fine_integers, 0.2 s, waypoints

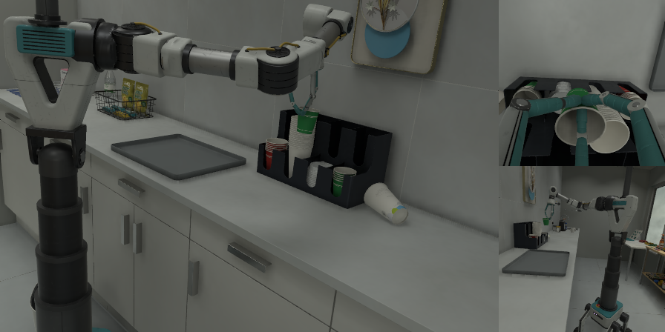R 271 -685 1184, 14 4 -99, 93 34 14, 0, tips 0 -7 198, 5 2 199, -6 4 199. Base. Camera -1255 -538 1486, 95 0 -31, 3 -100 8
27101,-68498,118386,17505,24900,1698,31,0,-685,19835,481,241,19868,-648,364,19862,0,0,0

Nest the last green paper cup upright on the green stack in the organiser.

24384,-75922,113856,17581,24022,1046,0,0,-466,19754,-19,-59,19668,-148,64,19663,-3,-5,-2
